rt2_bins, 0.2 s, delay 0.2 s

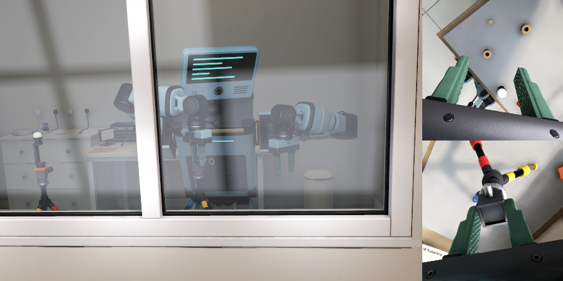R 474 -23 284, 0 0 -100, 67 74 0, 30. L 432 287 236, 0 0 -100, 68 -74 0, 56. Base. Camera 2051 220 643, -98 -12 -17, -11 99 -4

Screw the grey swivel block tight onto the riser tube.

0 128 128 128 128 127 51 255 128 128 128 128 128 128 126 128 128 128
